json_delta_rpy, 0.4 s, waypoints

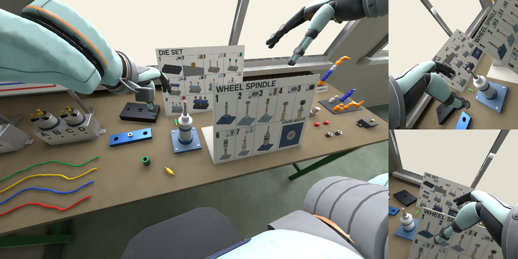R 378 -313 385, 12 46 -88, 97 -26 0, 81, tips 13 -10 103, 18 89 104, 3 90 105. L 427 -42 268, 7 -19 -98, -82 55 -17, 70, tips 13 2 104, 20 -80 105, 5 -80 105. Base. Head -19 44. Camera 146 -28 492, 57 -23 -79, -32 -95 5

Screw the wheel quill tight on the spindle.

{"right": {"position": {"x": -0.1, "y": -0.1, "z": 0.0}, "rotation": {"roll": -0.1, "pitch": 0.0, "yaw": 0.0}, "thumb": {"thumb_x": -0.1, "thumb_y": 0.1, "thumb_z": 0.0}, "index": {"index_x": 0.0, "index_y": -0.1, "index_z": 0.0}}, "left": {"position": {"x": -8.7, "y": 23.1, "z": 2.8}, "rotation": {"roll": -5.8, "pitch": 7.6, "yaw": 14.3}, "thumb": {"thumb_x": 0.1, "thumb_y": 0.0, "thumb_z": 0.0}, "index": {"index_x": -0.1, "index_y": 0.1, "index_z": 0.0}, "middle": {"middle_x": 0.0, "middle_y": -0.2, "middle_z": 0.0}}, "base": {"forward": -0.1, "left": -0.1, "turn_left": 0.0}}
